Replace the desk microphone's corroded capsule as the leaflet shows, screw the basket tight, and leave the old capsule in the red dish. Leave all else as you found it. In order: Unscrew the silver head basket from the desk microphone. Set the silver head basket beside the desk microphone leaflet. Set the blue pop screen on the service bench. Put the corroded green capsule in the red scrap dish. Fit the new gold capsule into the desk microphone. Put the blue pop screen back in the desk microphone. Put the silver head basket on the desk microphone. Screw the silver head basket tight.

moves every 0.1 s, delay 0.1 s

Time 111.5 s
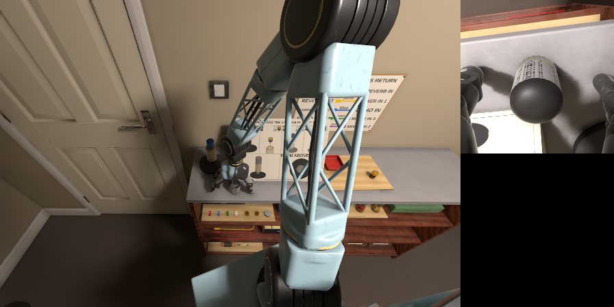C547 R502690375500600500402500518147t500416679i530616664m500586679r470610668e534519330

R500500500t500492497i500508493r500514489
Rt500494498
R500495500t500500499m500496500
R500486500t500505499m500492500
R500474500t500510500m500490500
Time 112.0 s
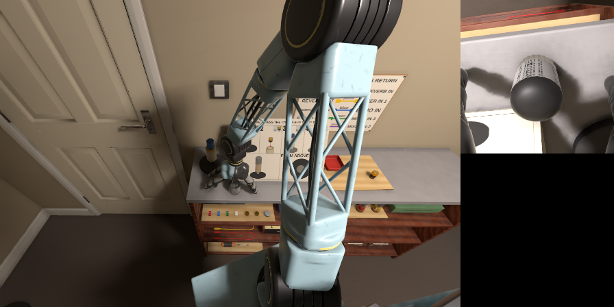C547 R502688375500600500402500518152t500411677i530624657m500586678r470624657e534517328

R499465500t500510499m500490499
R497459502501507502500t500510500m500490500
R492454506502519505500t500508500m500489500
R485453512503531509500t500507500m500489500
R478455517502539512500t500506499m500489500
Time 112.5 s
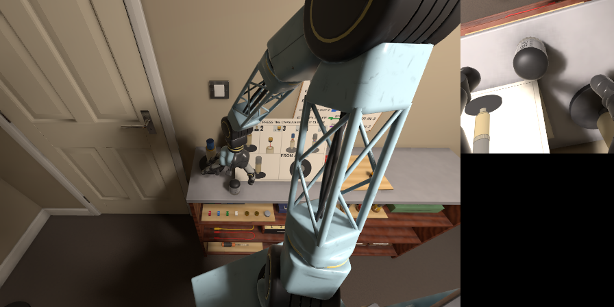C547 R499666378494600504409493541121t500425677i530624657m500569678r470624657e535509306

R474459521501544515500t500507499m500489500
R472463523500546517500t500507499m500489500
R471467525498547519500t500508500m500488500
R471470528496546520500t500509500m500488500
R473477534494545521500t500509500m500488500
